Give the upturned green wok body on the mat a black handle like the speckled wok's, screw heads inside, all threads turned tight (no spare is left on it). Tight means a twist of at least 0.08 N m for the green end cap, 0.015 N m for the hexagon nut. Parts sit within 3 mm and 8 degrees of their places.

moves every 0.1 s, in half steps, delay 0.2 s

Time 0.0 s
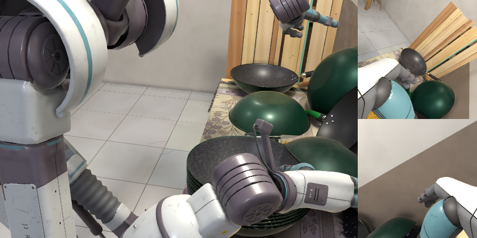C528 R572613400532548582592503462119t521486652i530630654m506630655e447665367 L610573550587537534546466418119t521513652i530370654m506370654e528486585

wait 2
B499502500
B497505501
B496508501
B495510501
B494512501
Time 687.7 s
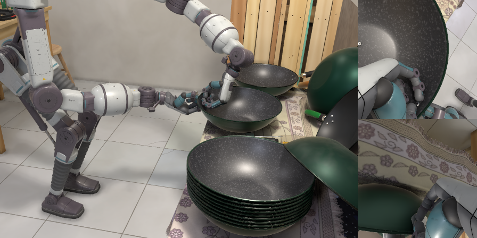C528 R529678640584450478554579528000t524547633i527569636m509555581e372658598 L531678640419548533472418550000t513453633i537432635m508444600e505583717

Lt510506500i490496500
Lt508502500i494499500
Lt504497500i497504499
Lt502493499i500507499
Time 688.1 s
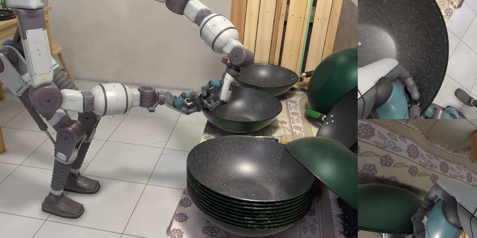C528 R529678640584450478554579528000t524547633i527569636m509555581e372658598 L531678640419548533472418550003t523459632i528427635m508444600e505583717

Lt500492499i501508498
hold
Lt499495499
Lt498495499i502505498
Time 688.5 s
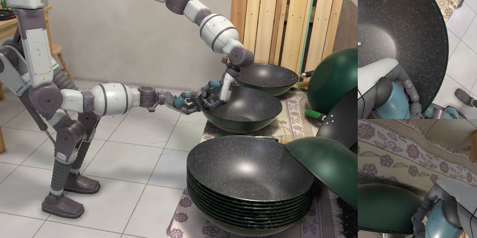C528 R529678640584450478554579528000t524547633i527568636m509555581e372658598 L531678640419548533472418550000t524454633i527431635m508444600e505583717

Lt498495498i503506498
Lt497494498i503506498
Lt497493498i503507497
hold
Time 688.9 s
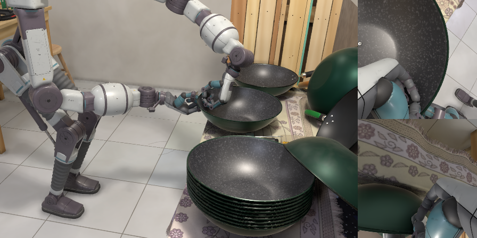C528 R529678640584450478554579528000t524547633i527569636m509555581e372658598 L531678640419548533472418550000t521453633i531432636m508444600e505583717

Lt498493499i501507498
Lt497499500i502502500
Lt496500500i504500500
Lt494502500i504497500
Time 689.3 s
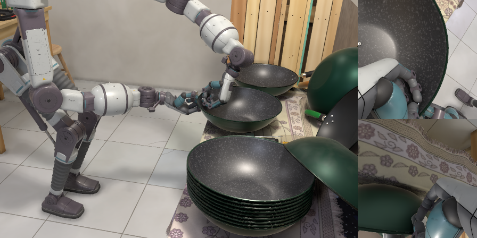C528 R529678640584450478554579528000t524547633i527569636m509555581e372658598 L531678640419548533472418550000t517450634i534435635m508444600e505583717

Lt496504500
Lt501506500i498495500
Lt507508500i493494500
Lt511507500i491494500
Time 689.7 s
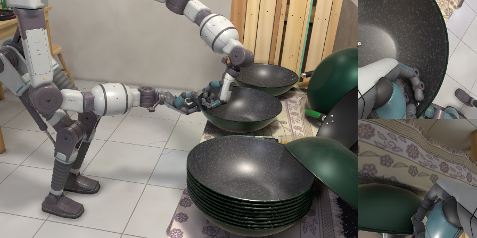C528 R529678640584450478554579528000t524547633i527569636m509555581e372658598 L531678640419548533472418550000t513453633i537432635m508444600e505583717

Lt509504500i492498500
Lt505499500i496502499
Lt503494500i500506499
Lt502492499i501508498
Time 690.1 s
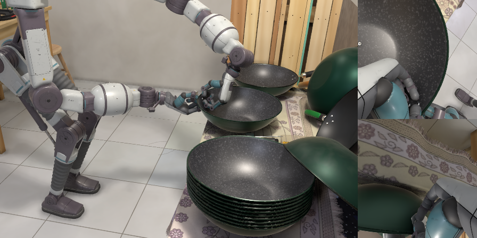C528 R529678640584450478554579528000t524547633i527569636m509555581e372658598 L531678640419548533472418550002t524458632i527428635m508444600e505583717

Lt500494499
hold
Rt501502499i501496498 Lt498495498i501505498
Lt498495498i503506498
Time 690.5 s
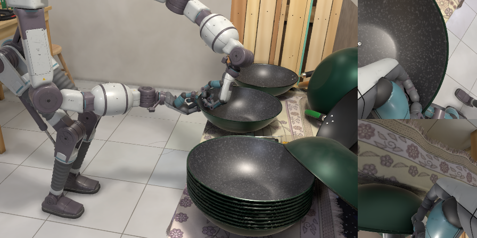C528 R529678640584450478554579528000t524547633i527569636m509555581e372658598 L531678640419548533472418550000t524454633i527431635m508444600e505583717

Lt497494498
Lt497493498i504507498
Lt497493499
Lt498493498i502507497
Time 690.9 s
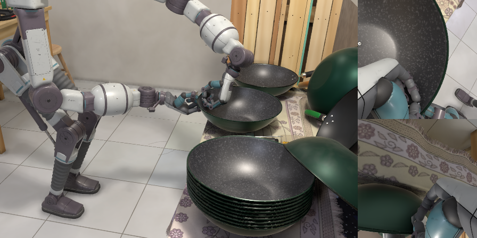C528 R529678640584450478554579528000t525547633i528568636m509555581e372658598 L531678640419548533472418550000t520453633i532433636m508444600e505583717

Lt499493498
Lt497498499i502501499
Lt495501500i504498500
Lt495503500i504497501
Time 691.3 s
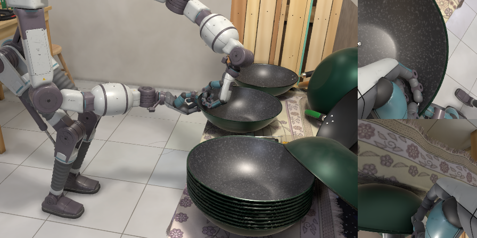C528 R529678640584450478554579528000t524547633i528568636m509555581e372658598 L531678640419548533472418550000t517450633i534436635m508444600e505583717

Lt499506500i501495500
Lt505508500i495494500
Lt510508500i491494500
Lt510505500i491496500
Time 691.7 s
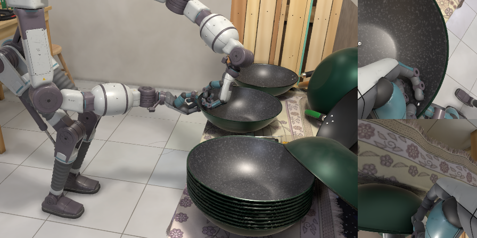C528 R529678640584450478554579528000t524547633i528568636m509555581e372658598 L531678640419548533472418550000t516456633i535430635m508444600e505583717

Lt506501500i494500499
Lt503496500i498505499
Lt502492499i500508499
Lt500493499i501508499
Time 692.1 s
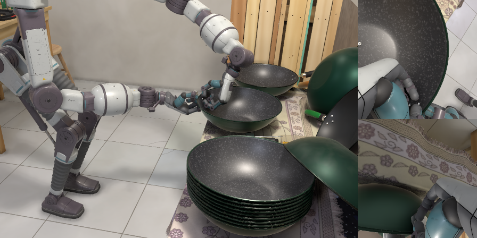C528 R529678640584450478554579528000t525547633i528568636m509555581e372658598 L531678640419548533472418550001t524458632i527428635m508444600e505583717

hold
Lt498495499
Li502505498
Lt497494498i503506497
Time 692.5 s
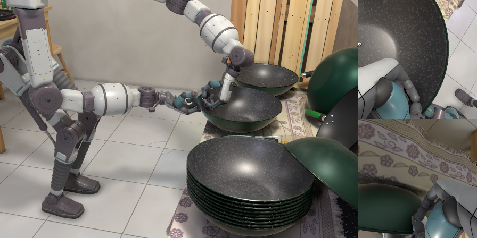C528 R529678640584450478554579528000t524546633i528568635m509555581e372658599 L531678640419548533472418550000t524454633i527431636m508444600e505583717

Lt497494498i504506497
Lt497493498i503507497
Lt498493498i502508497
Lt499493498
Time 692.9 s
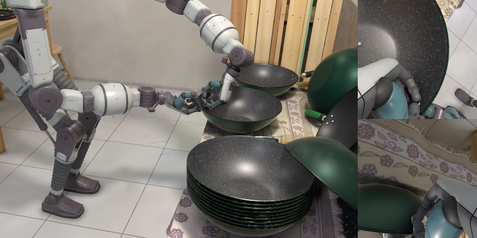C528 R529678640584450478554579528000t525546633i528568636m509555581e372658598 L531678640419548533472418550000t519452633i532433636m508444600e505583717

Lt498498500i502502500
Lt497501500i504499500
Lt496502500i504497500
Lt497504500i502496500
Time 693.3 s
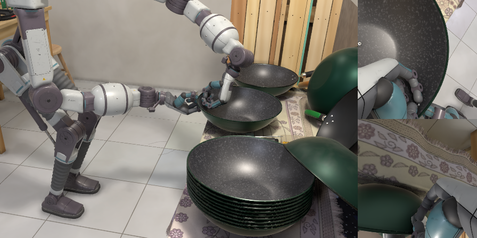C528 R529678640584450478554579528000t525546633i528568635m509555581e372658598 L531678640419548533472418550000t515450633i536435635m508444600e505583717

Lt502506500i497495500
Lt508508500i492494500
Lt511507500i490495500
Lt509503500i493498499
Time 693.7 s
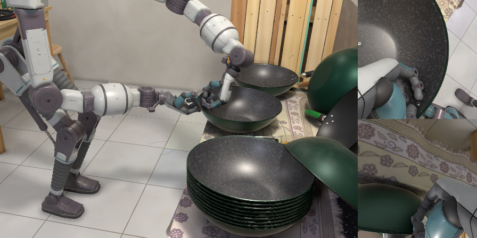C528 R529678640584450478554579528000t525546633i528568635m509555581e372658598 L531678640419548533472418550000t518457633i532428635m508444600e505583717

Lt505498500i497503499
Lt502493500i500507499
Lt501492499i501508499
Lt500494499
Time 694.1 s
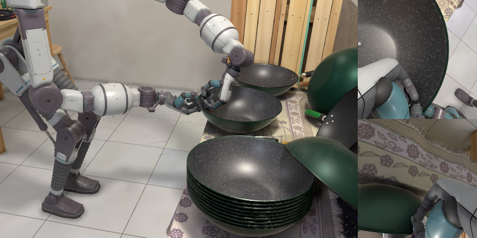C528 R529678640584450478554579528000t525546633i528568635m509555581e372658598 L531678640419548533472418550000t525456632i527430635m508444600e505583717

Lt499496499i501505498
Lt498495499i502505498
Lt497495498
Lt497494498i503506498
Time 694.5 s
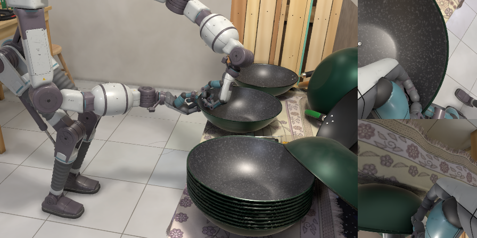C528 R529678640584450478554579528000t525546633i528568635m509555581e372658598 L531678640419548533472418550000t524454633i528431636m508444600e505583717

Lt497494498i503507497
Lt498493498
Lt498493498i501507497
hold
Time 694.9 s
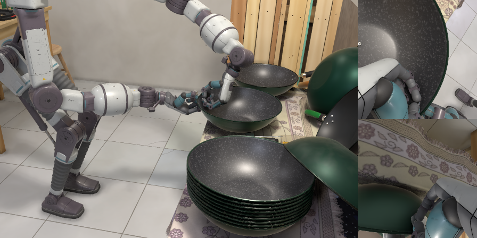C528 R529678640584450478554579528000t525546633i528568636m509555581e372658598 L531678640419548533472418550000t520453633i532433636m508444600e505583717

Lt496499499i503501499
Lt495501499i505498499
Lt496502500i504497500
Lt500505500i499495500
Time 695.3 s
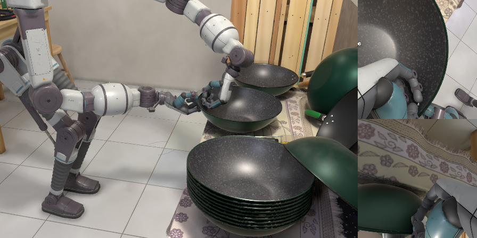C528 R529678640584450478554579528000t525546633i528568636m509555581e372658598 L531678640419548533472418550000t515451633i536434635m508444600e505583717

Lt506507500i494495500
L498500500t510507500i491495500
Lt509504500i492497500
Lt506500501i495501500
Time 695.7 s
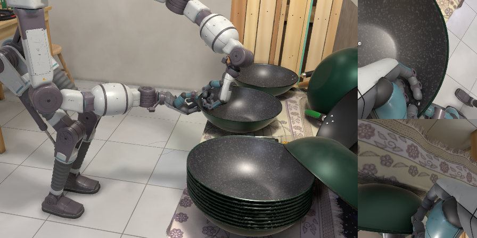C528 R529678640584450478554579528000t525546633i528568636m509555581e372658598 L531678640419548533472418550001t519457632i532428635m508444600e505583717

Lt503495500i498506499
Lt502493500i501508499
Lt500494499i501507498
hold
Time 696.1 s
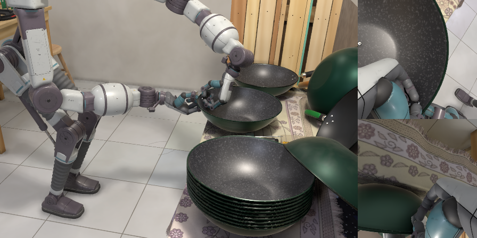C528 R529678640584450478554579528000t525546633i528568636m509555581e372658598 L531678640419548533472418550000t525454632i527431635m508444600e505583717

hold
Lt499496499
Li502505498
Lt499495499
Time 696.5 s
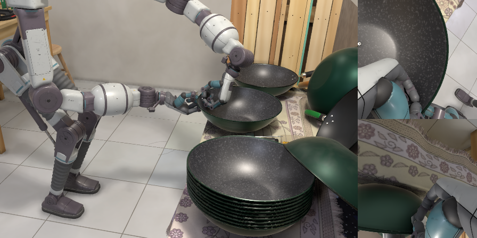C528 R529678640584450478554579528000t525546633i528568636m509555581e372658598 L531678640419548533472418550000t524454633i527431636m508444600e505583717

Lt498495498
Li501506497
Li501506497
Lt498501500i501501499
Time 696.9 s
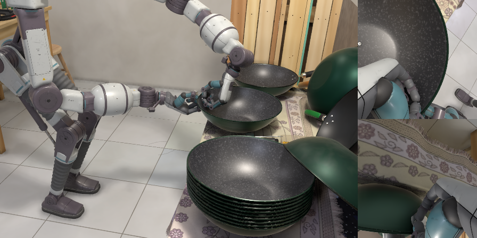C528 R529678640584450478554579528000t525546633i528568635m509555581e372658599 L531678640419548533472418550000t522453633i529431636m508444600e505583717

Lt497504500i502498499
Lt497505500i502497499
Lt499505500i501496500
Lt502504500i499497500
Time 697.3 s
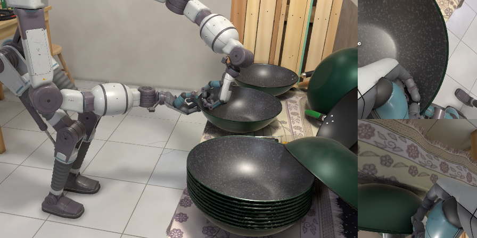C528 R529678640584450478554579528000t525546633i528568636m509555581e372658599 L531678640419548533472418550000t520455632i531430635m508444600e505583717

Lt504503501i497498500
Lt505503501i496499500
Lt503500501i497501500
Lt502497500i499505499
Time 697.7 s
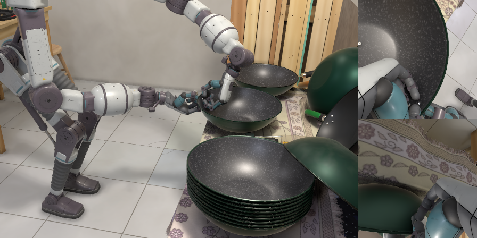C528 R529678640584450478554579528000t525546633i528568636m509555581e372658598 L531678640419548533472418550003t523458632i528427635m508444600e505583717

Lt502493500i501508499
Lt500493499i501508498
hold
hold
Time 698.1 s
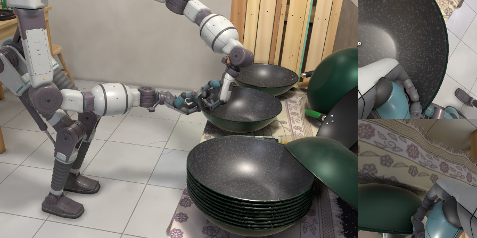C528 R529678640584450478554579528000t525546633i528568636m509555581e372658598 L531678640419548533472418550000t525454633i528431635m508444600e505583717

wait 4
Lt499496499i501505498
hold
Lt499501500i501501500
Lt499503500i501498500
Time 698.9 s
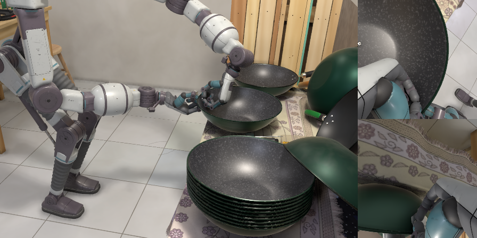C528 R529678640584450478554579528000t525546633i528568635m509555581e372658598 L531678640419548533472418550000t524454633i527431636m508444600e505583717

Lt499506500i502496499
L500500500
Lt500504501i500497500
Lt501502501i498499501
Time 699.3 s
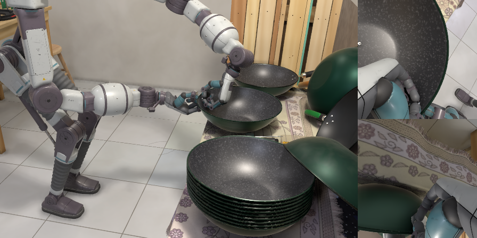C528 R529678640584450478554579528000t525546633i528568636m509555581e372658598 L531678640419548533472418550000t523456632i529429635m508444600e505583717

Lt502502500
Lt502501500i498501500
Lt502498500i500503499
Lt501494499i500506498
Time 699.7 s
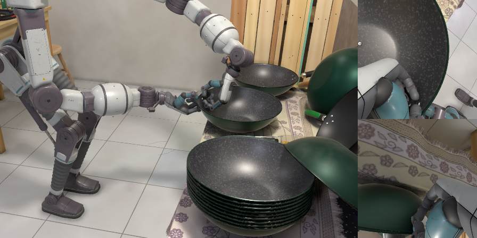C528 R529678640584450478554579528000t525546633i528568636m509555581e372658598 L531678640419548533472418550003t524459632i527427636m508444600e505583717

Lt501492499i501508498
Lt500494499
Li501505499
hold
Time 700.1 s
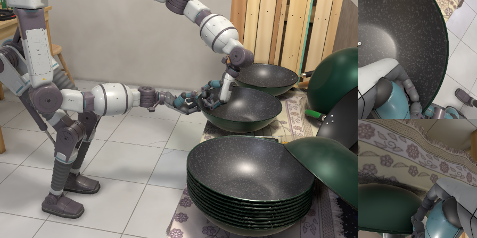C528 R529678640584450478554579528000t525546633i528568635m509555581e372658598 L531678640419548533472418550000t525454632i527431635m508444600e505583717

hold
hold
Lt499496499
hold
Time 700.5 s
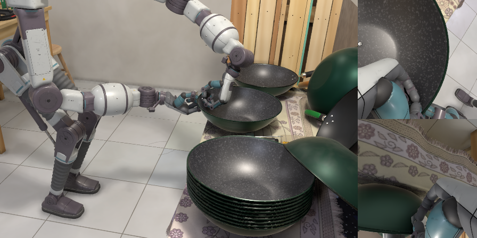C528 R529678640584450478554579528000t525546633i528568635m509555581e372658599 L531678640419548533472418550000t524454633i528431636m508444600e505583717

hold
hold
Lt500502500i501499499
Lt499505500i501496499
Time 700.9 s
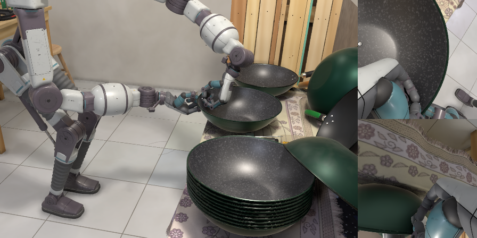C528 R529678640584450478554579528000t525546633i528568635m509555581e372658599 L531678640419548533472418550000t523454633i528431636m508444600e505583717

hold
Li500496500
Lt501503500i499498500
hold
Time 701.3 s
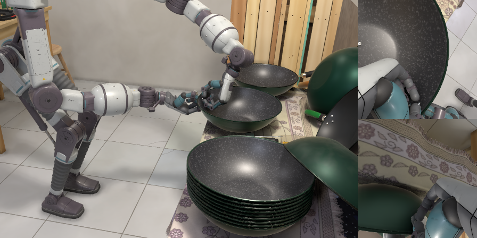C528 R529678640584450478554579528000t525546633i528568635m509555581e372658598 L531678640419548533472418550001t523457633i529428635m508444600e505583717

Lt502502500i498500500
Lt501499500i499502500
Lt501495500i500505500
Lt501492499i501508499
Lt500493499i501508498
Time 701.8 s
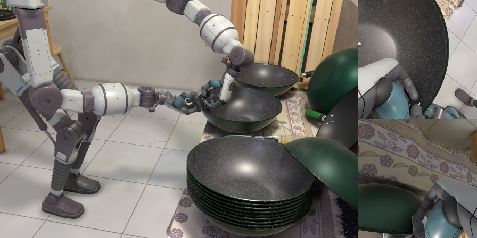C528 R529678640584450478554579528000t525546633i528568635m509555581e372658598 L531678640419548533472418550003t524459632i527427635m508444600e505583717

hold
hold
Lt500496499
hold
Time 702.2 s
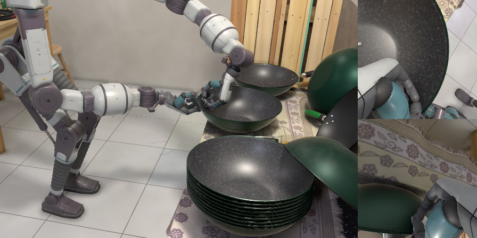C528 R529678640584450478554579528000t525546633i528568635m509555581e372658598 L531678640419548533472418550000t524454633i527431635m508444600e505583717

hold
hold
hold
hold
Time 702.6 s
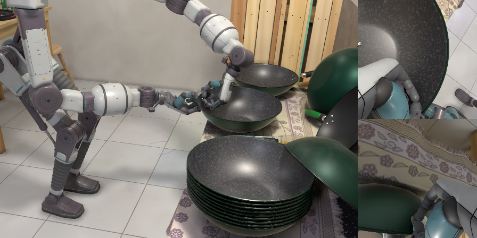C528 R529678640584450478554579528000t525546633i528568635m509555581e372658598 L531678640419548533472418550000t524454633i527431636m508444600e505583717

Lt501497499i501504498
Lt500500499i500501499
Lt500504500i500497499
Lt499506500i500495499
Li500496500
hold
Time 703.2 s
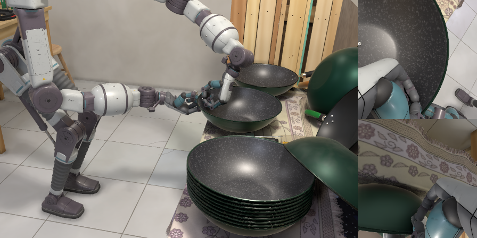C528 R529678640584450478554579528000t525546633i528568635m509555581e372658598 L531678640419548533472418550000t524456632i527429635m508444600e505583717

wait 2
Lt500499500m500500499
Lt500499501i499498501m501502495
Lt501500501m501502494
Rt500503499 Lt501499501i500501500m501502495
Rt500504499 Lt501496501i501505500
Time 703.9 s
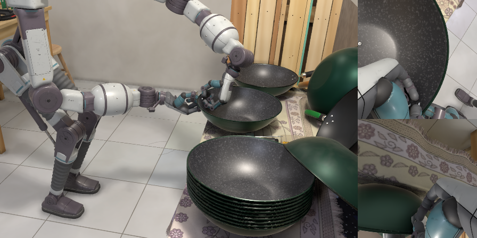C528 R529678640584450478554579528000t525546633i528568635m509555581e372658598 L531678640419548533472418550002t524458633i527426636m508445596e505583717

Rt500505498i501495497m500501499 Lt500495501m500500499
Rm500501498 Lt500495500i500505500
Rt500506497i501494496 Lt500496500i500505500
Ri501493496 Lt500501499i500501499
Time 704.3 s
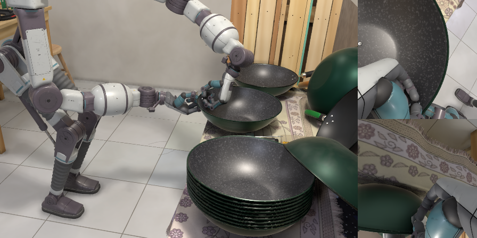C528 R529678640584450478554579528000t525547633i528568635m509555581e372658598 L531678640419548533472418550000t524454633i528430636m509446593e505583717

Rm500500499 Lt500499498i500502498m500500498
Lt501498498i501503497m500501496
Lt501497499
Lm500500496
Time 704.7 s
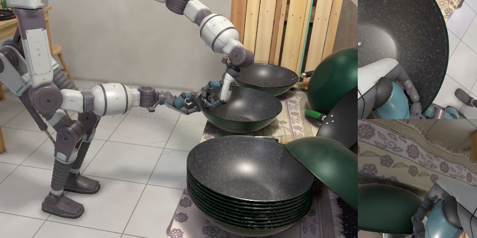C528 R529678640584450478554579528000t524547633i527568635m509556579e372658598 L531678640419548533472418550000t524455633i527431635m509446592e505583717

Lt500497499m500500496
Lm500500496
Lm500500496
hold
